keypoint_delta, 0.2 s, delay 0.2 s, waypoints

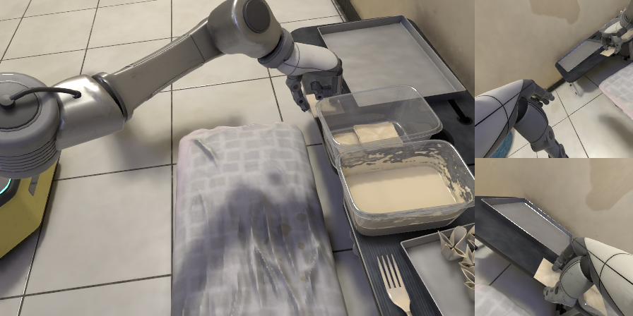R 110 503 588, 12 99 2, 98 -13 13, 20, tips 15 27 134, 16 80 136, 7 47 80, -11 44 71. L -171 344 907, 0 100 0, -99 0 -11, 104, tips 9 10 133, 25 -112 135, 6 -113 135, -11 -113 131. Camera 750, -6 74 67, 100 8 0

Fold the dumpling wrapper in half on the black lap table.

R522500503468496495453509493t501503500i500490499m500500500r500500500 L500501499
